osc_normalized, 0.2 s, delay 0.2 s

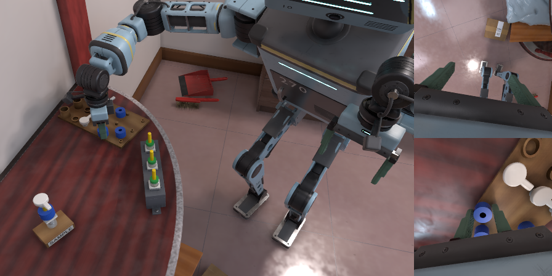R 525 -487 28, 0 0 -100, -55 -84 0, 37. L 380 206 297, 0 0 -100, 0 -100 0, 110. Base. Camera 961 229 805, -59 -40 -70, -63 77 9

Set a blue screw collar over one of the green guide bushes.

[0.000, -0.001, 0.049, 0.000, 0.000, 0.000, 0.48, 0.000, 0.000, 0.000, 0.000, 0.000, 0.000, -1.00, 0.000, 0.000, 0.000]
